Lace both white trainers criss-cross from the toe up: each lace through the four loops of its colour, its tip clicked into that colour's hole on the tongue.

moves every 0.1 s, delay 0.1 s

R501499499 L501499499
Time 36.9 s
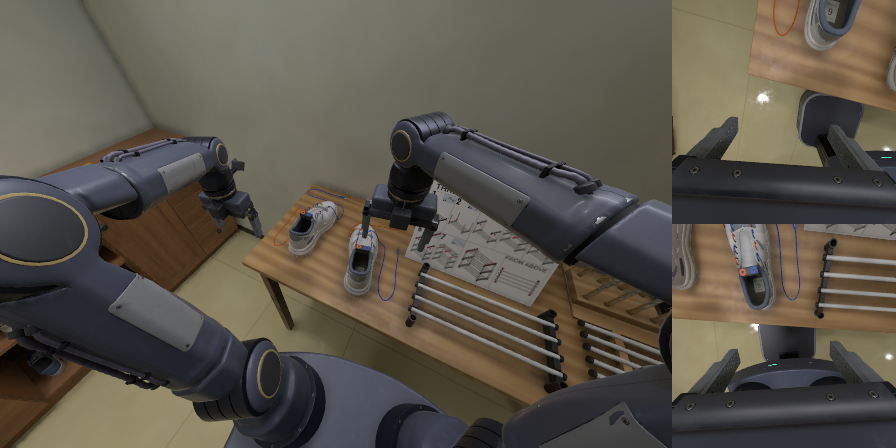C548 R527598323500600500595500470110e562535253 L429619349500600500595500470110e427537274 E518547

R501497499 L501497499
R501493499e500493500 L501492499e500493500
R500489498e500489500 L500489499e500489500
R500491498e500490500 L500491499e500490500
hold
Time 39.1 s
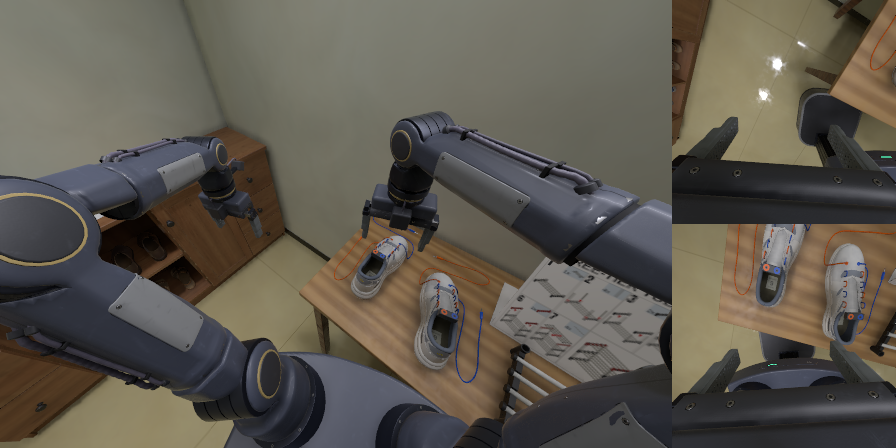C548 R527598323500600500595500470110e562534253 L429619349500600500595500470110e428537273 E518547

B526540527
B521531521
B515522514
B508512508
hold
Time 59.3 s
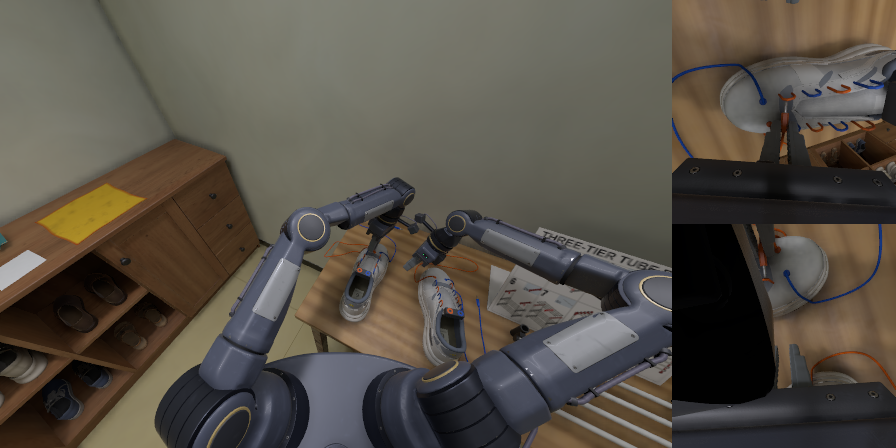C549 R554662341458591498563530572013e619587279 L526662359475595482438470428008e478595323 E500549

hold
hold
hold
R494500502502501501500 L500499497500501499500
R489501504504502503500 L501498496499500498500
R483502506505502505500 L502499495497499496500
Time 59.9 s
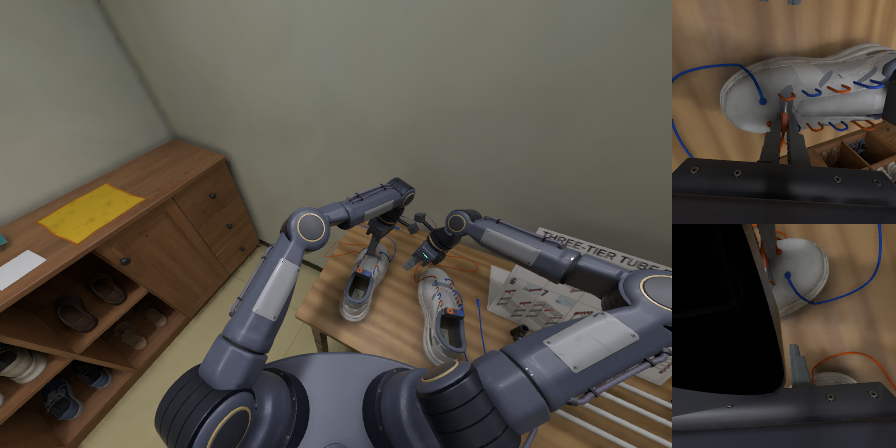C549 R553661342458591499563530572013e619587279 L526663359475595482437470428008e478595324 E500549

R480504508505502506500 L502501495495498495500
R477505509506503507500e502515507 L503503494494498493500
R477505509506503507500e503516506 L503503494493497492500
R479504508506503506500e502514506 L503502493494497493500
R481504506505502505500 L503501493495497494500
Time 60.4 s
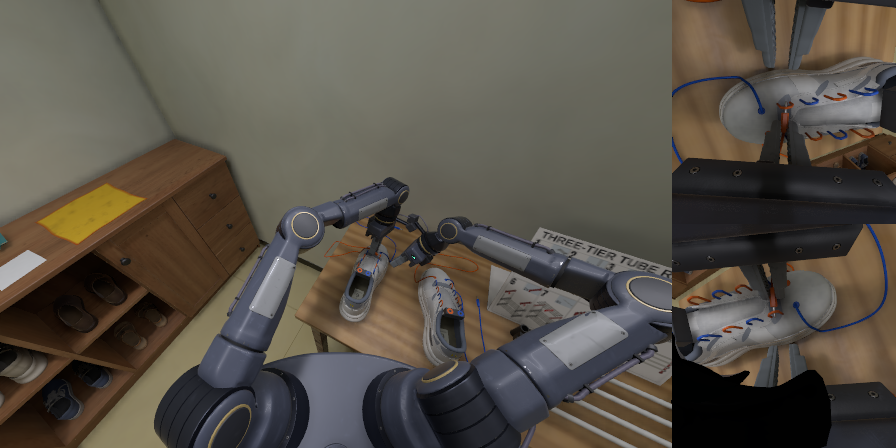C549 R543664346448585510563530572013e620592281 L528664356486595473437470429008e474597325 E500549

R485503505504502504500 L503501494496498495500
R490502503503501503500 L503500496497499496500
R493501502502501502500 L501500497498499498500
R495500501
hold
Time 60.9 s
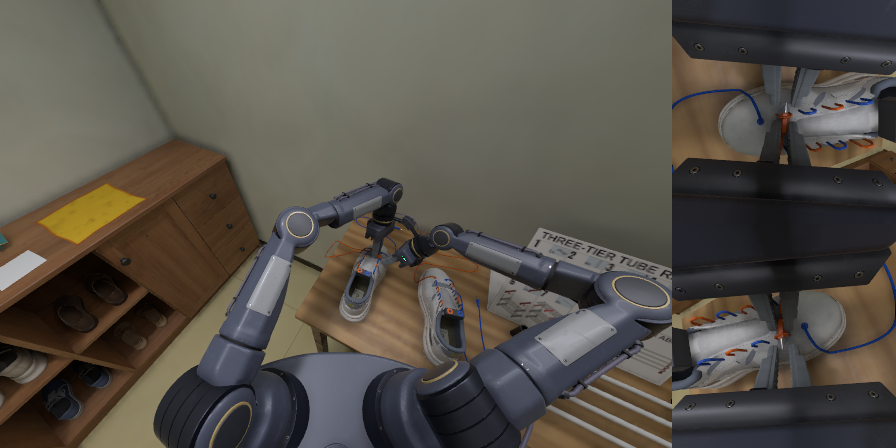C549 R537666349443581516563530572013e620596283 L530665354494594466437470428008e472599327 E500549

hold
R499499499501500501487
hold
R499499499500500500500
hold
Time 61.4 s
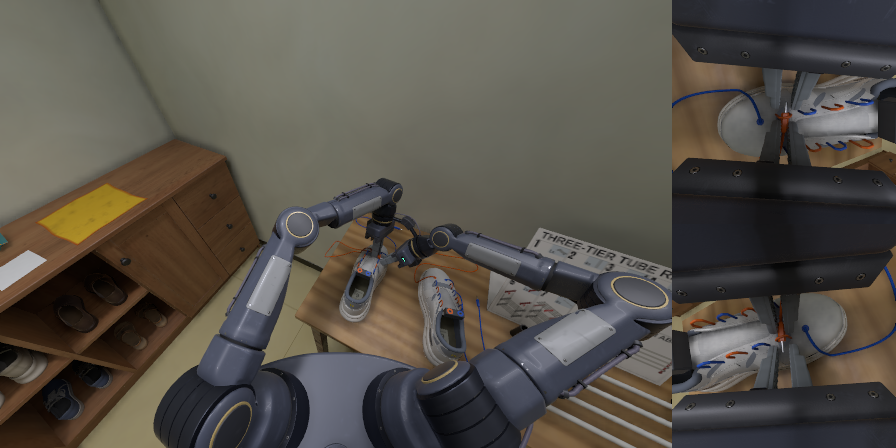C549 R536666349442580517563530572013e620597283 L530665354494594466437470428008e472599327 E500549

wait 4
L499499498500500500510
L499499498500500500505
hold
hold
L499499499
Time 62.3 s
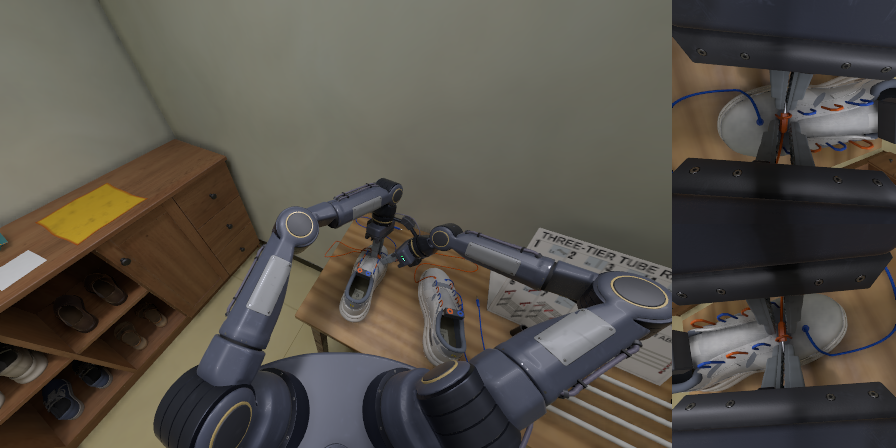C549 R536666349443580517563530572002e620597284 L530665354494594466437470428018e472599327 E500549

hold
R501499498499500499500 L497497502499500499500
R503499495498499498500 L493492507497499496500
R505499494497498496500 L489491511496498494500
R506498493495498494500 L487494511495497493500
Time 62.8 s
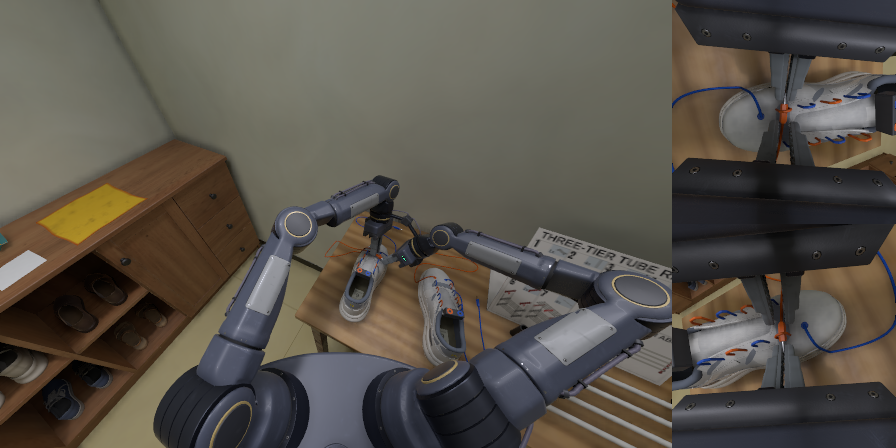C549 R537666348444582515563530572002e620596284 L528663356497593464437470428013e471599327 E500549

R507496493494497493500 L488499508495497494500
R509494493492496491500 L490502505496498496500
R510493493491495489500 L493503502497499498500
R511491493490495488500 L495503501499500499500
R514488491490496489500
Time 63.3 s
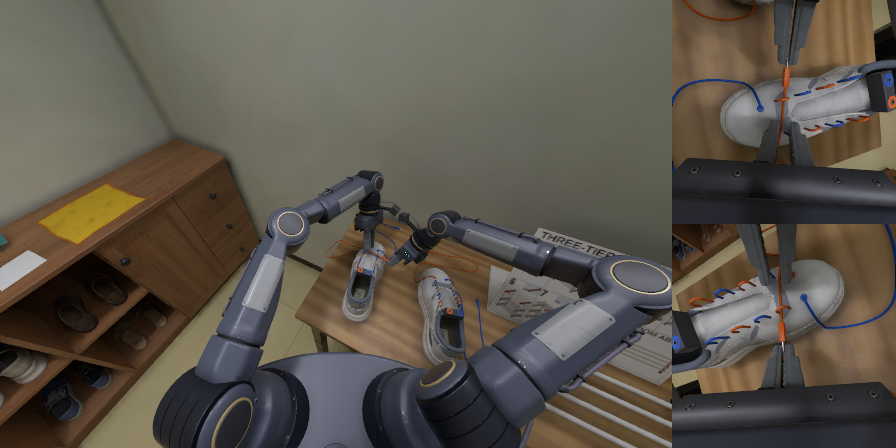C549 R542664345457590501563529572002e616589287 L525662360506590457437470428013e466602329 E500549

R519484488491496490500e493486501
R520484489495494491500e496488496
R517485496501491493500
R514485502505487494500
R516483505507485494500
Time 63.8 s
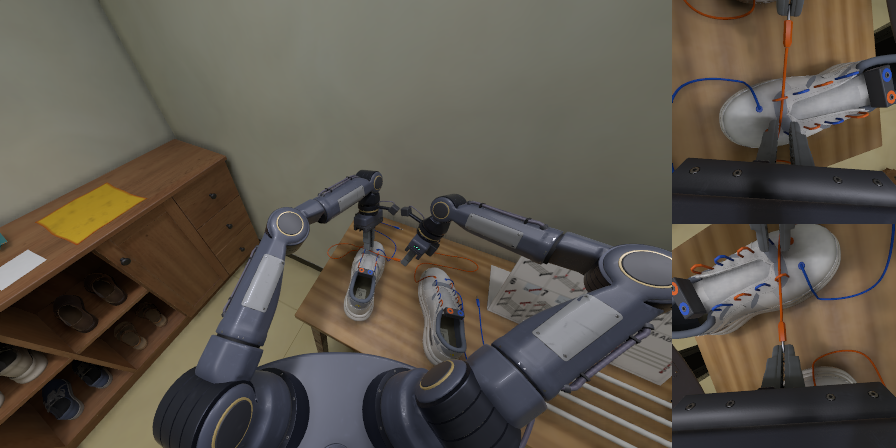C549 R551656342472596490558525577002e613581287 L524662360506590457437470428013e466602329 E500549

R518481506507483493500
R518482506507483492500
R517482506506482492500
R517482505506482492500e498493497
R520480504505484492500e500493493
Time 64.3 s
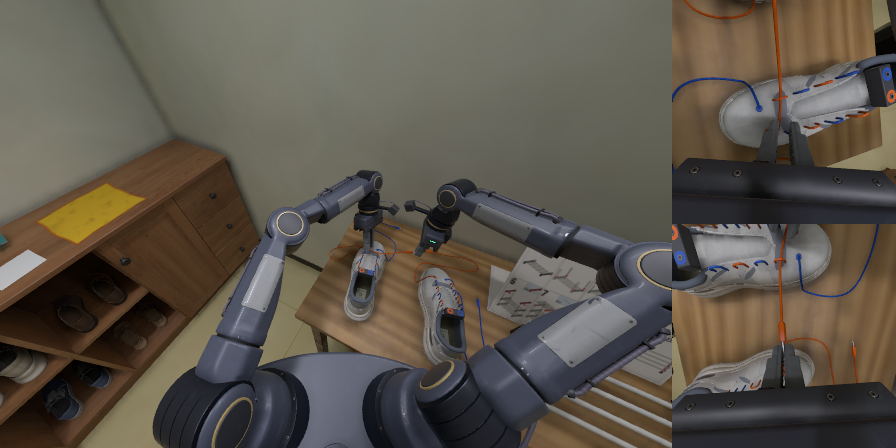C549 R560647345487599495534510594002e611575284 L524662360506590457437470428013e466602329 E500549

R525477502505486493500
R531472499505489495500
R538467495505494497500
R544464492505497499500e504487465
R545463491505497499500e504490466
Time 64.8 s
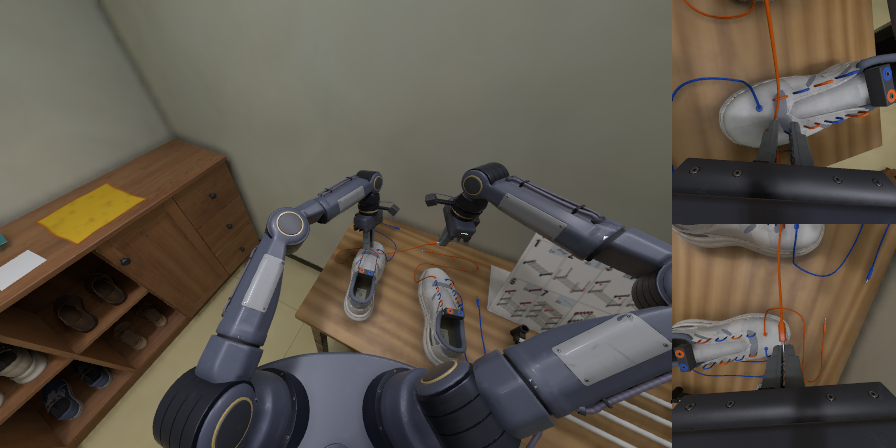C549 R577633345497600502516498599002e611569275 L524662360506590457437470428013e466602329 E500549

R546463492505497499500e502491469
R544463492504498499500e500492474
R544464492504498499500e500494478
R544464492505497499500e500496481
R545463491505497499500e500497485
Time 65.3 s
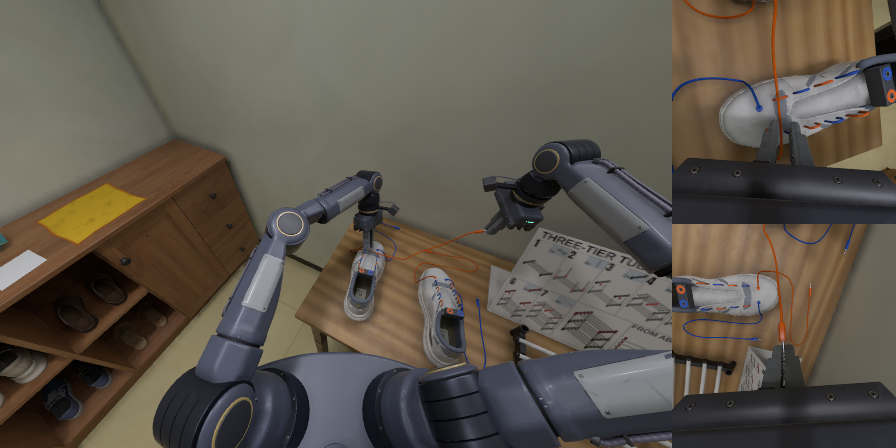C549 R601615341497599511511490599002e612564259 L524662360506590457437470429013e466602329 E500549

R545463491504498499500e500499489
R544463492504498498500e500499495
R545463492505497498500e500500499
R544463492505497499500e500501503
R543464492504498499500e499501509
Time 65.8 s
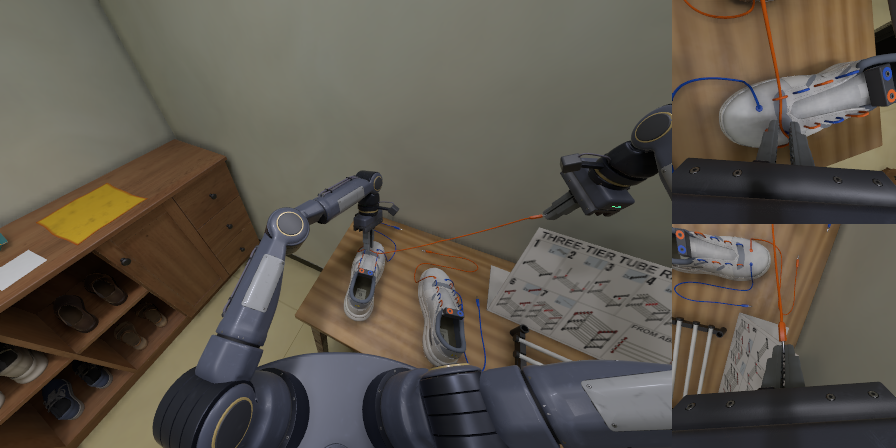C549 R625596338498598519505481598002e612563253 L524662360506590457437470428013e466602329 E500549

R536470493503499498500e500501513
R526478495
R515487496 L499495502501500500531
R505494498500500500500 L498484507502499499500
L497471512504498498500
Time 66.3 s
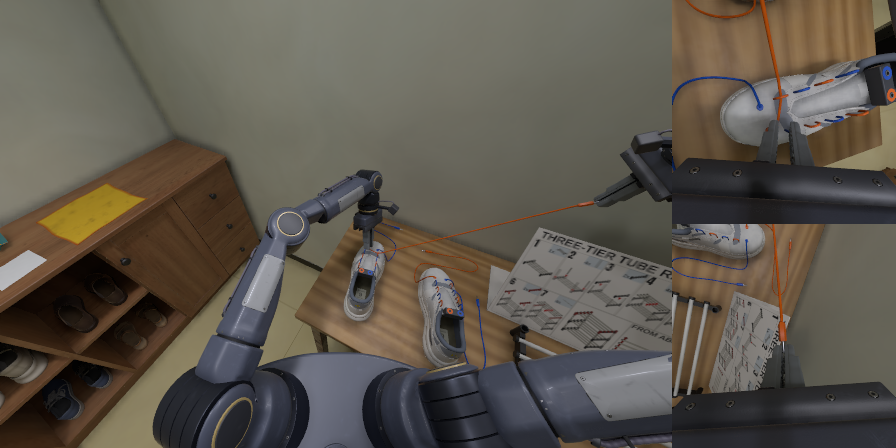C549 R639584335499597523504478597002e612563258 L524661361506590457437470428013e466602329 E500549

L497461516507498496500e496484497
L498467513507498496500
L497482507
R499499499
hold
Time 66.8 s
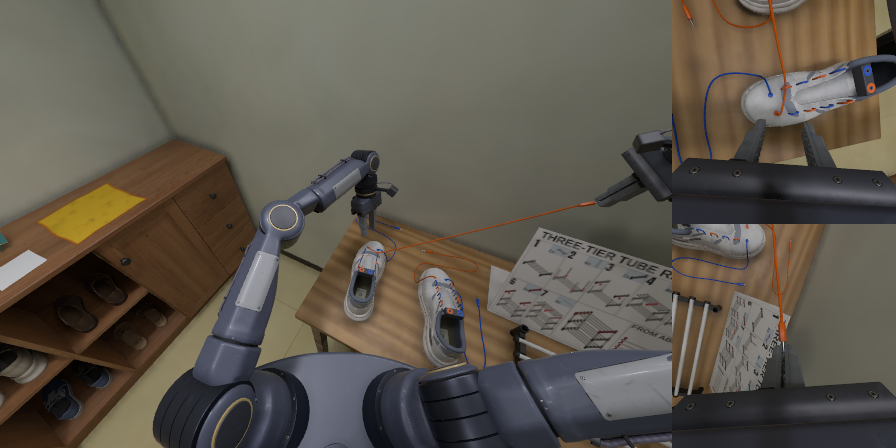C549 R639584335498597522504478597002e612563259 L523648367512593465438480424044e465595328 E500549

hold
hold
hold
L498500498
hold
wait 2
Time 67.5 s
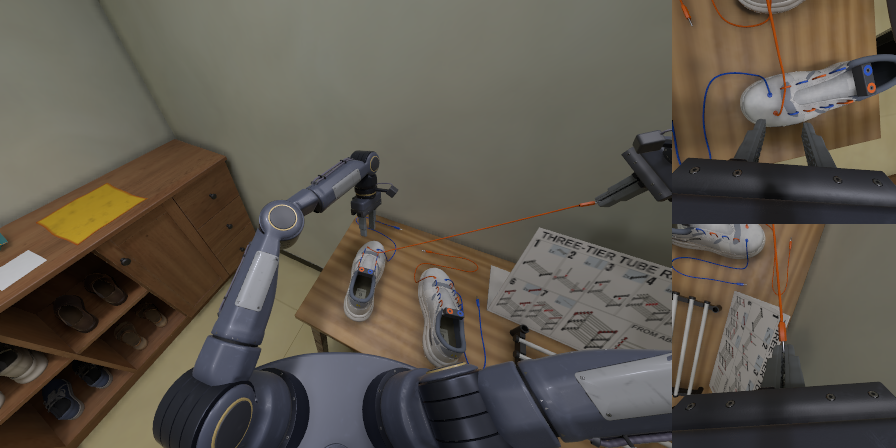C549 R639584335498597522504478597002e612563259 L523648367512593465438479424044e464595328 E500549

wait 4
R498499499 L499499498501500500469
R492500501500502501500e496497498 L498499498
R483502503501506502500e493491494 L497499498500499500500
R470505506500511503500 L495499498500498500500
R459508509500515505500 L494498497500497500500
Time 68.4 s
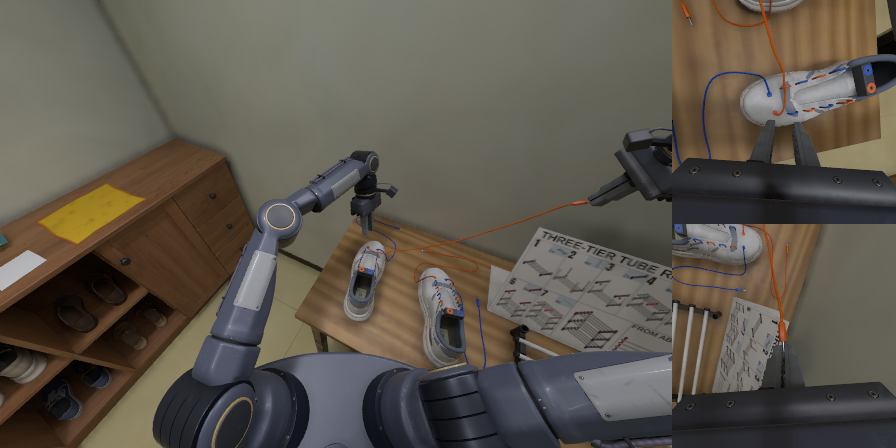C549 R635585336498597523510477597002e610561257 L522648367512593466439480424014e463595328 E500549

R452510512500517506500 L493497497500496500500
R450511512500518506500 L493498497500496500500
R448511513500519507500 L493498497500496500500
R449510513500519507500e492492503 L493498497499496500500
R450510513500519507500e493493506 L494498497499496500500
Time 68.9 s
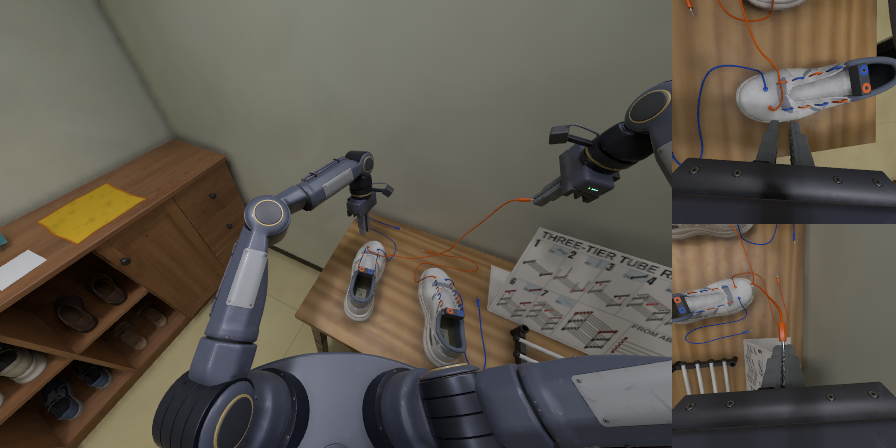C549 R611591343495597523542481589002e605555254 L520647366514593466444479420013e457592329 E500549

R449512514500520507500e492493508 L493498498500496500500
R453514514500520506500e492495511 L493497498500496500500
R458517516500519506500 L493497497500496500500
R466521518500519506500 L493498497500496500500
R471525519500519506500 L493498497500497500500
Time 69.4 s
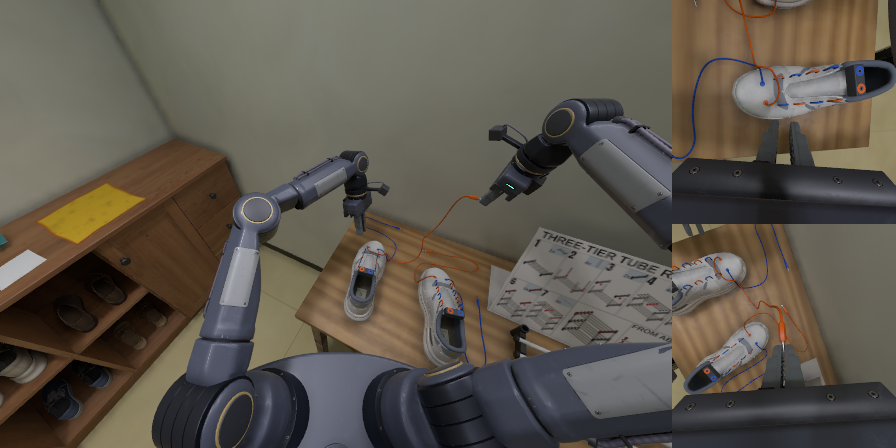C549 R588599352493597525571487569002e601552259 L517647365516593467450479416013e452591329 E500549

R474527520500520505500 L493498497500497500500
R475528521500520505500 L493498497499496500500
R475527521501520505500 L493498498499496500500
R476528520501519505500 L493498497500496500500
R477530517500519504500e501511526 L493498497500496500500
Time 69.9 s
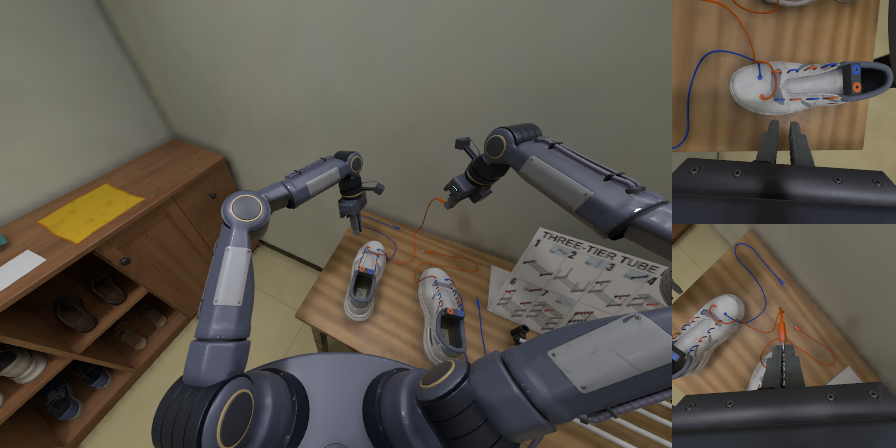C549 R575614363493596527592495540002e601555270 L514646364518593467456478413013e447589328 E500549

R479534513500520504500e500511524 L493498497500496500500
R483540506500520503500e499508519 L494497497500496500500
R487545499500520501500e497506516 L493497497500496501500
R490548495500520500500e497507517 L492497497499496501500
R490550493501520500500 L493499497499497500500
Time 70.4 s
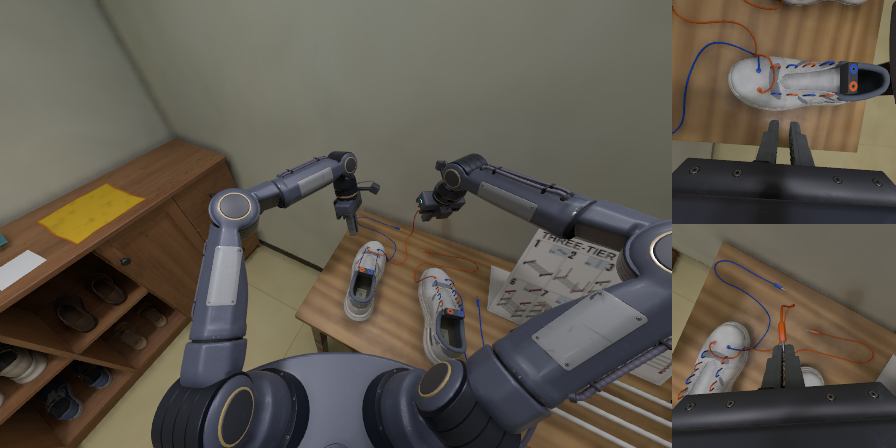C549 R566634367499596528600500506002e600559281 L511645363519593469463477410013e442586328 E500549

R490549490501519500500 L493498498499496500500
R489546486501516500500 L493498497500496500500
R488540479502512500500e496505512 L493498497500496500500
R488535473502508500500e498503507 L493498497500497500500
R488532469502505500500e497502507 L493497497499496500500
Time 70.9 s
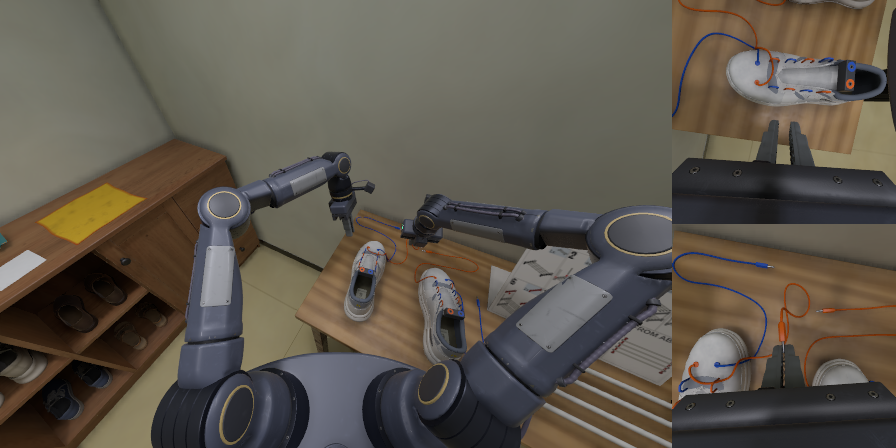C549 R561658360507595529598500479002e597561289 L507645362521593469469476408013e438585327 E500549

R487531468502504499500e496503509 L493497498499496500500
R486530467503503499500e496506512 L494498498499496500500
R487530468503503500500e498511514 L494498497500497500500
R489527472502503500500 L493498497500496500500
R491524477 L493498497500496500500
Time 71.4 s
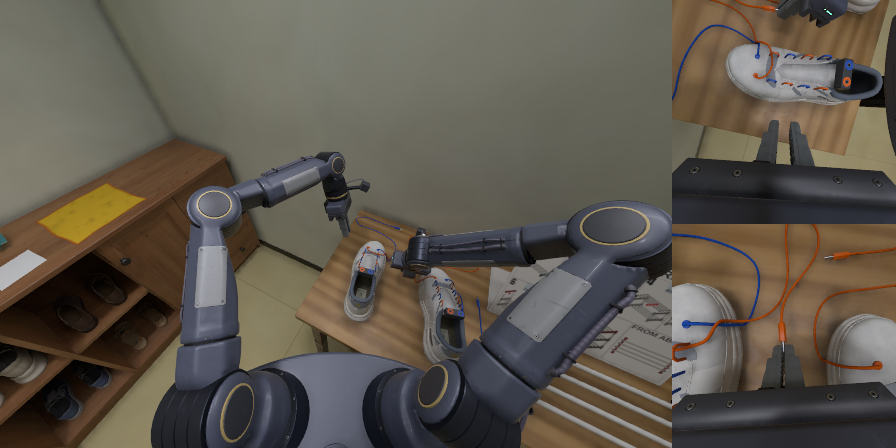C549 R555675344509594533596500473002e596564294 L504644361523592470475476406013e434583326 E500549

R493518483501501500500 L494498498499496500500
R495513488501501500500 L494498497499496500500
R498508493 L493498497499496500500
R499505496500500500526 L493498497500496500500
R499502498 L494498497500497500500
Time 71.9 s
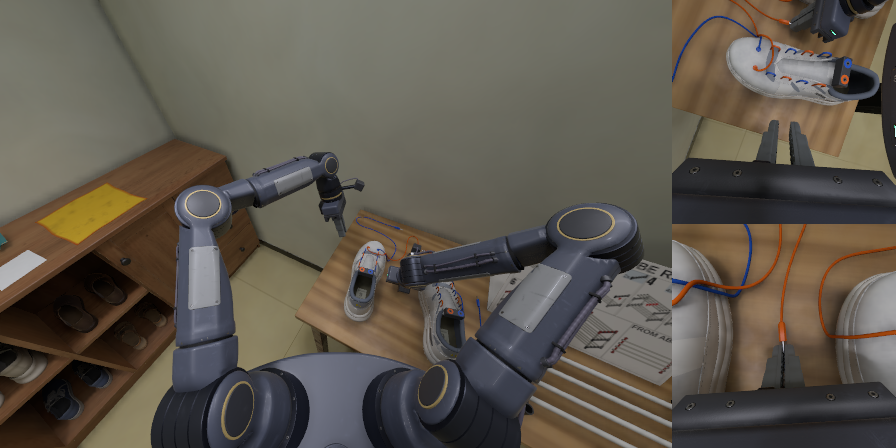C549 R552683338510593534596500471002e596571300 L501643360526592470482474405013e430582324 E500549

L493498497499497500500
R499495499 L493498498499496500500
R500492500498500500500 L493498497499496500500
R501491502494500501500 L494498497500496500500
R502492505489500503500 L494498497499496500500
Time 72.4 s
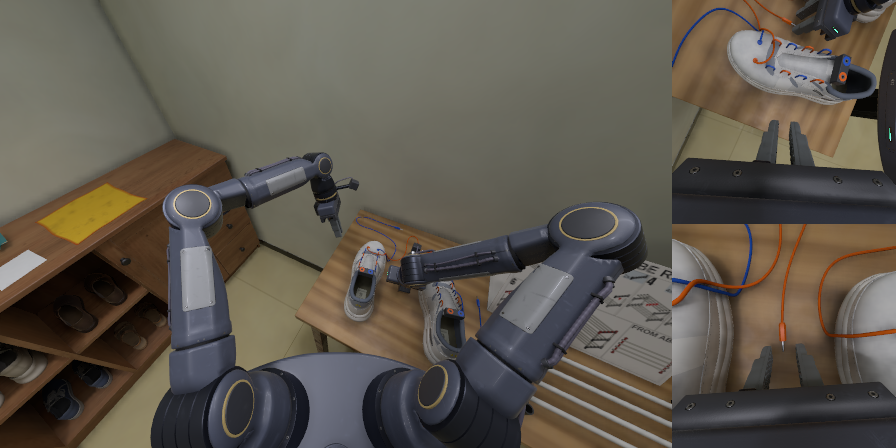C549 R552682337510594532596500471028e596570299 L498643359527592471488473404013e426580323 E500549

R503494507485500504500 L493498498499497500500
R502496508484500505500 L493498498499497500500
R502497508483500506500 L494498497500496500500
R502496507482500506500 L494498497499496500500e492501498
R502496507482500506500 L494498497499496500500
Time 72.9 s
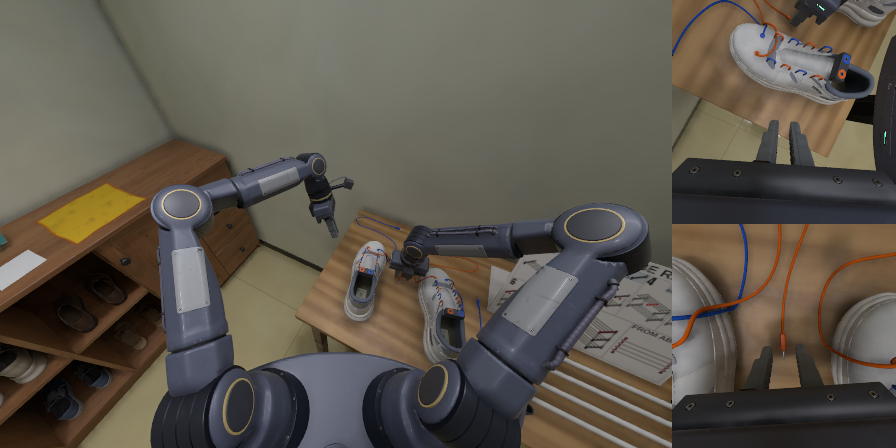C549 R554679342502600506596500471028e597569298 L495642359529591472495472404013e422579321 E500549

R502496507482500505500 L494498498499497500500
R501496505486500504500 L495498498500498500500
R500497503490500503500 L496498498500498500500
R500498501495500502500
hold
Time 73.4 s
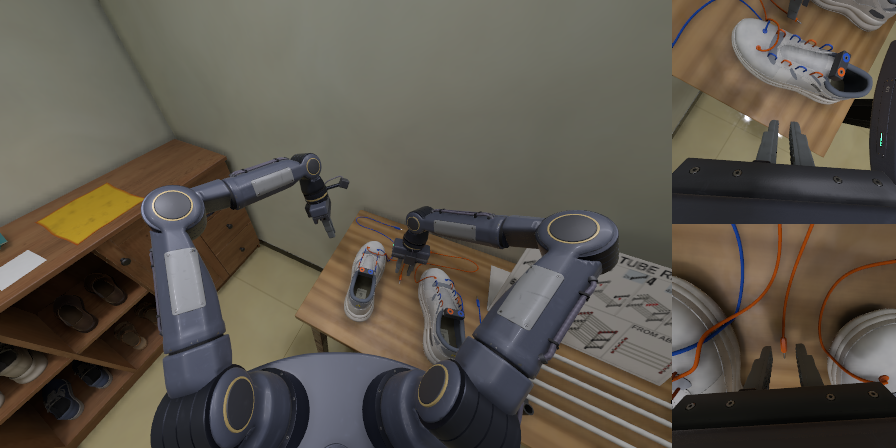C549 R555678345494598480596500471028e599578303 L493641358531591472499471404013e419578319 E500549

R500499500500500500500
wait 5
R500500499 L500499499
hold
hold
R500499499
hold
R500502498500500500489
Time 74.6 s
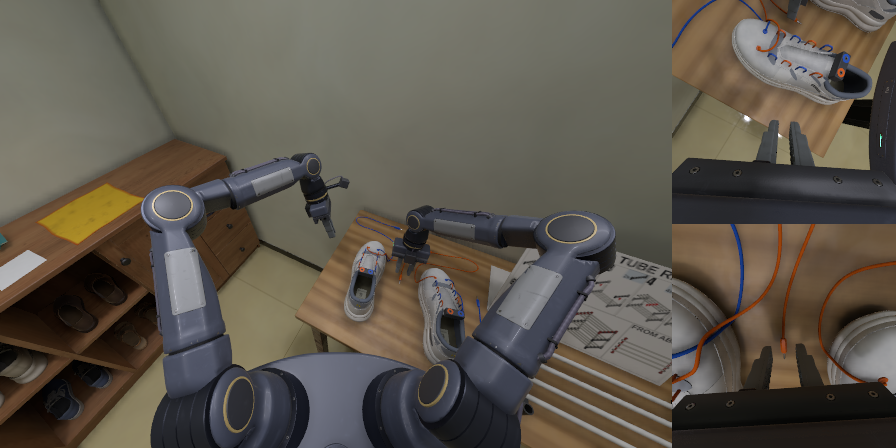C549 R555678345494598480596500471028e599579304 L493641358531591472499471404013e419578319 E500549

R499506498e502508503
R499511498
R498514499
R499513499
R499507499
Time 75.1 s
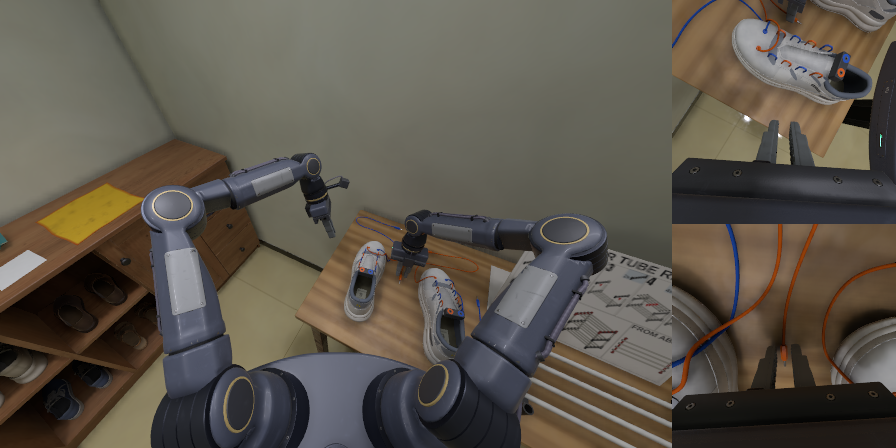C549 R554683345494598480596500471017e599582305 L493641358531591472499471404013e419578319 E500549

R500503499
hold
hold
R500500499501500499483
hold
R500500499500500500500
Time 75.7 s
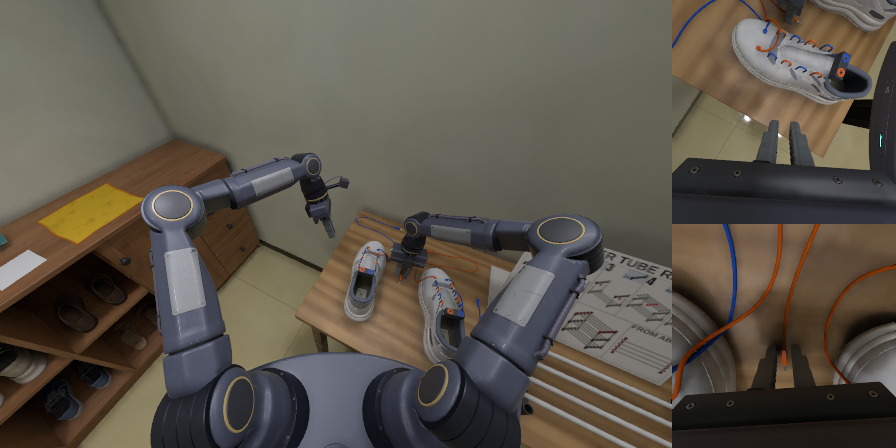C549 R554684345494598480596500471017e599583306 L493641358531591472499471404013e419578320 E500549

hold
hold
hold
hold
hold
R499498499500502500500
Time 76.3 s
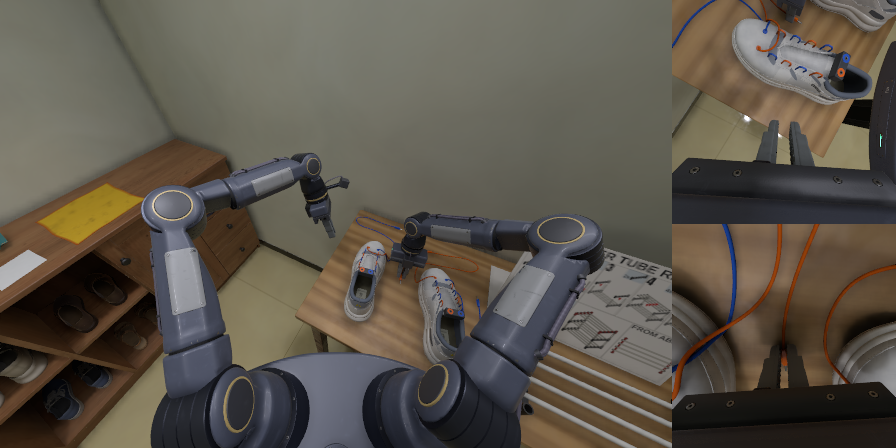C549 R555684345494598480596500471008e599583306 L493641358531591472499471404013e419578320 E500549

R499494499500504500500
R498487498499508501500
R498481497498513501500
R498477497497517501500
R497476497498519500500e502487489
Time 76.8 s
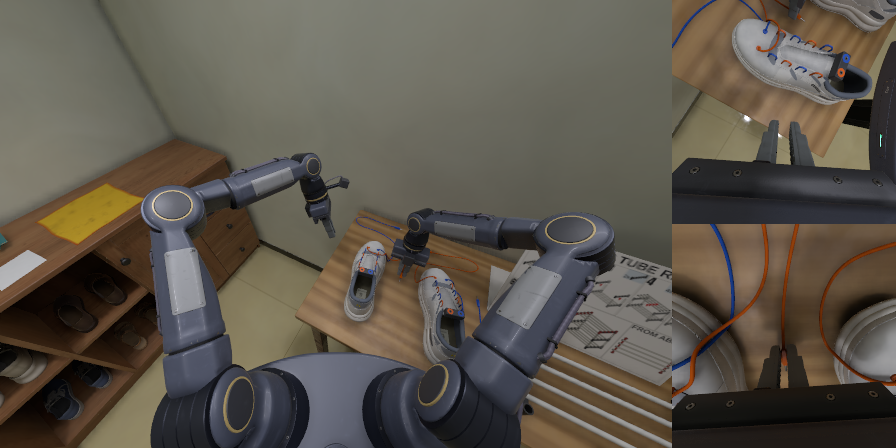C549 R554679344490597479590500457008e599580304 L493641358531591472499471404013e419578319 E500549

R496478498499520499500
R495480498501520498500
R494483498501519498500
R494484499502519497500
R494484499502520497500
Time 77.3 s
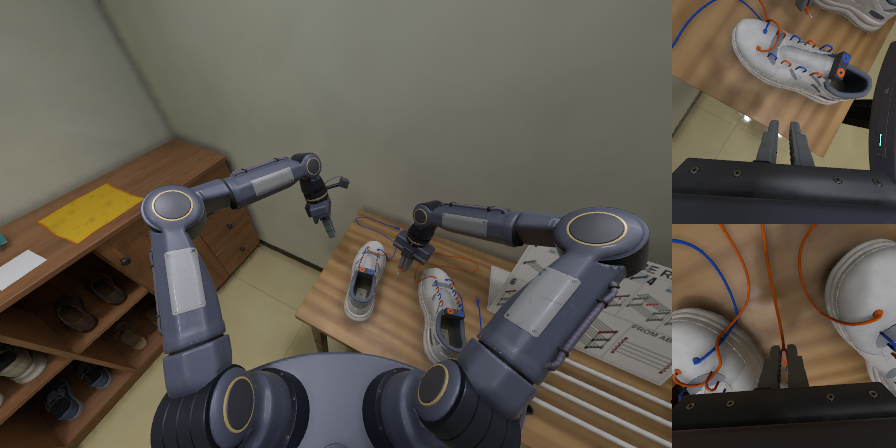C549 R552668343486598483570498429008e599571298 L493641358531591472499471404013e419578320 E500549

R493483499502520498500
R494484499502519498500
R494484500502519498500e495488492 L500500499
R492485501500518498500
R489487503498517496500
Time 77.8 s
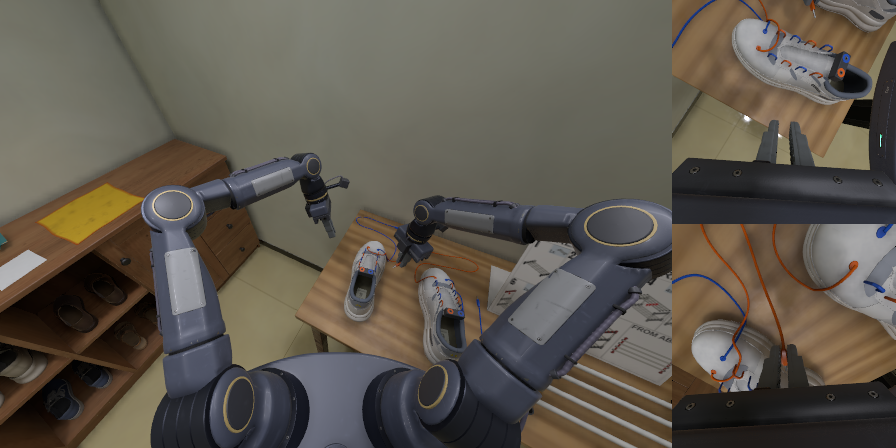C549 R549660344486599492541498409008e595562293 L493641358531591472499471404013e419578320 E500549

R486489507494515493500
R482491510491514491500
R481493512490512490500 L500502499
R480494512489512488500 L501506499
R479495511490511489500 L502514498
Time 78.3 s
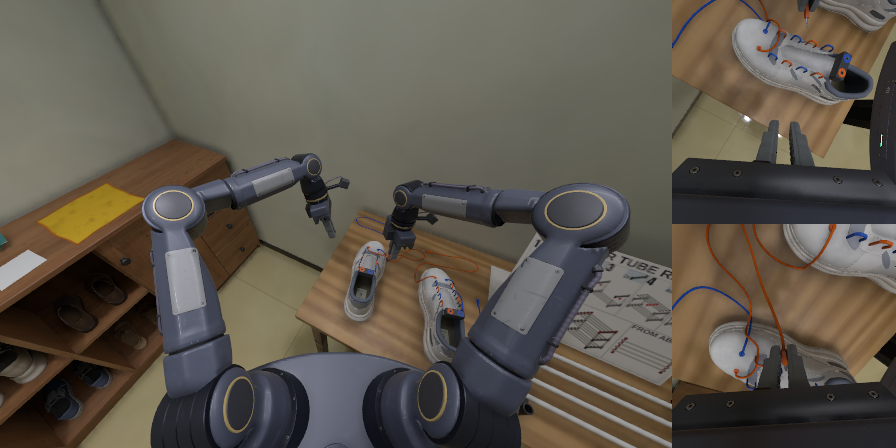C549 R541656348496598481515482403008e585562301 L493642358531591472499471404013e420578320 E500549

R478498510492509490500 L504522498
R480503507495506493500 L505528497499500500500
R482509503497503496500 L506529497
R486511500 L505525498
R491508499500501500500 L504519498
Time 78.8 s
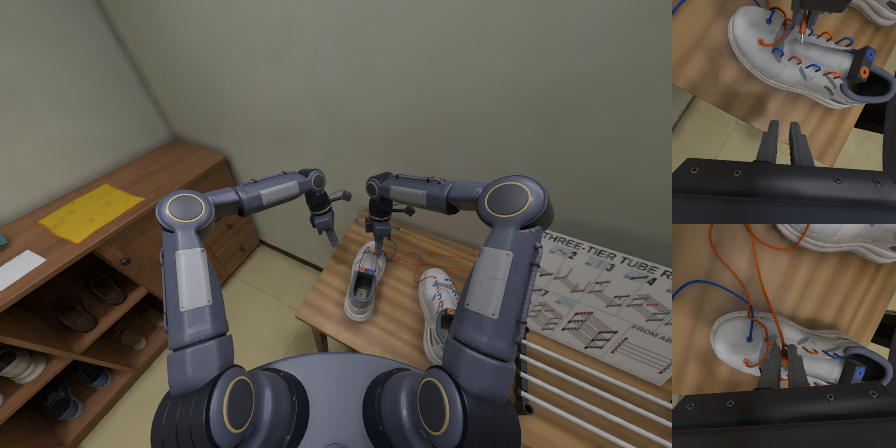C549 R530657352507595470500470405008e572568313 L496655357531591471499470405013e421583322 E500549

R496504499 L503510498
Re501505503 L501504498
R499500499
hold
hold
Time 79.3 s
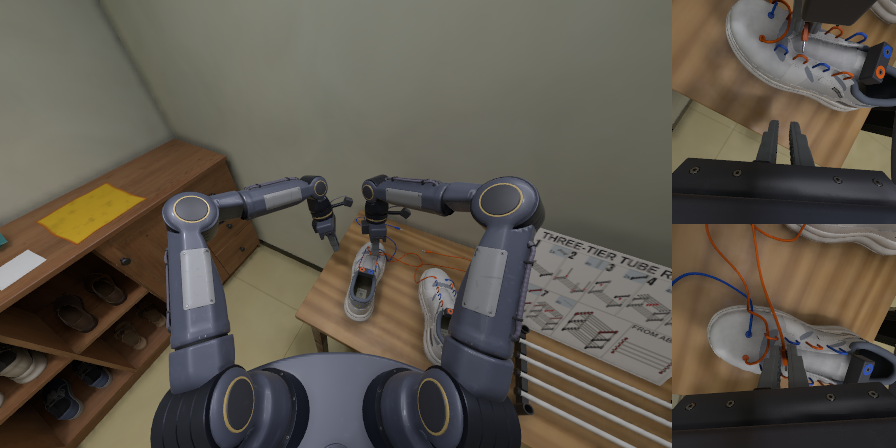C549 R529659353506595470499470405008e571570315 L497659357531591471499470405013e421586324 E500549

R499500499 L505500497500499498500
R497501499500500501500 L511501495500498496500
R495502498500501504500 L517503493500498494500
R495502498500502507500 L521504493500498492500e497512503
R494503498500503509500 L523505492500497491500e496515504
R493503498500503510500 L523506492500497491500
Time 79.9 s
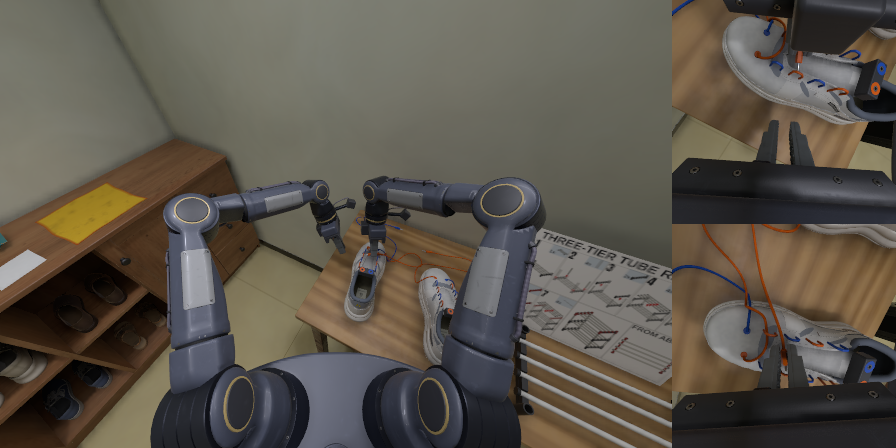C549 R527660352501595470500470405008e572570315 L503660355538588472500470405013e421588324 E500549

R493502498500503510500 L521505492500497491500
R493501498500502508500 L518504493500498492500
R494501499500502506500 L513503495500498494500
R495501499500502505500 L509502496500499496500
L506501497
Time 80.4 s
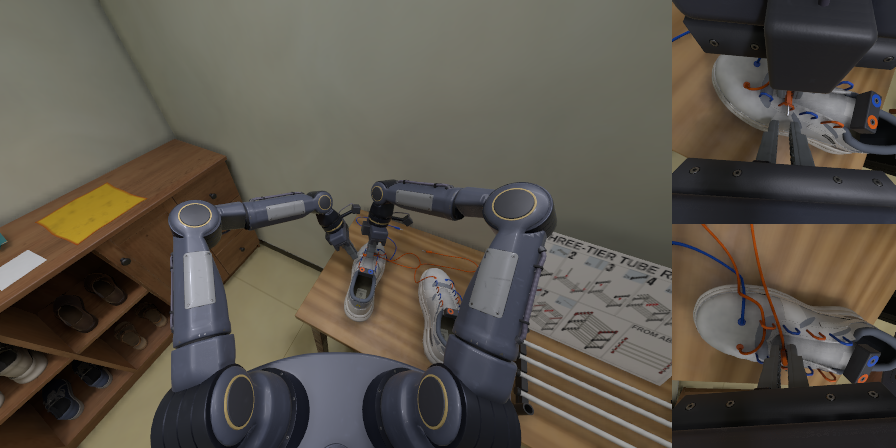C549 R524662352485594470500470405008e577572314 L513663352552582474500470405013e419594326 E500549

L504500497500500499500
L502500498
hold
L500499500501500499487
L500499499
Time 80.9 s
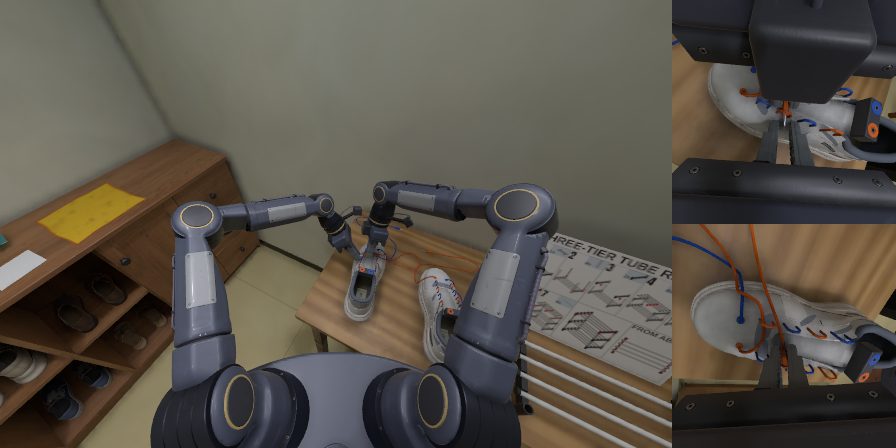C549 R523662352483594470500470405008e578573314 L515664351553580474499470405013e420595326 E500549

L500499499500500500500
hold
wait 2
R499499499500500500510
R499499499500500500505
hold
